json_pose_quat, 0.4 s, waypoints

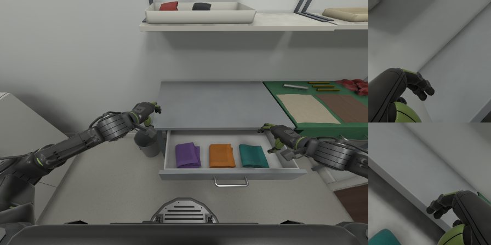R 390 -367 804, 25 4 -97, 96 14 25, 80, tips 15 0 124, 24 94 125, 7 94 125, -10 40 66, -22 39 60. L 470 133 864, 37 -11 -92, -88 28 -38, 61, tips 15 -9 124, 24 -85 125, 6 -86 125, -10 -40 66, -21 -40 60. Base. Head 0 50. Camera 97 -1 1279, 64 0 -76, 0 -100 0
{"right": {"position": [0.390, -0.367, 0.804], "rotation": [0.082, 0.649, 0.750, 0.096], "gripper": 0.080, "thumb": [0.015, 0.000, 0.124], "index": [0.024, 0.094, 0.125], "middle": [0.007, 0.094, 0.125], "ring": [-0.010, 0.040, 0.066], "little": [-0.022, 0.039, 0.060]}, "left": {"position": [0.470, 0.133, 0.864], "rotation": [0.117, -0.578, 0.792, -0.157], "gripper": 0.061, "thumb": [0.015, -0.009, 0.124], "index": [0.024, -0.085, 0.125], "middle": [0.006, -0.086, 0.125], "ring": [-0.010, -0.040, 0.066], "little": [-0.021, -0.040, 0.060]}, "base": [0.000, 0.000, 0.000], "head": [0.000, 0.870]}

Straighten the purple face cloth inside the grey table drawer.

{"right": {"gripper": 0.079, "thumb": [0.015, -0.001, 0.124], "index": [0.024, 0.095, 0.125], "little": [-0.021, 0.039, 0.060]}, "left": {"position": [0.462, 0.099, 0.848], "rotation": [0.107, -0.592, 0.787, -0.136], "gripper": 0.057, "thumb": [0.015, -0.012, 0.124], "index": [0.024, -0.083, 0.125], "middle": [0.006, -0.083, 0.125], "little": [-0.021, -0.039, 0.060]}}
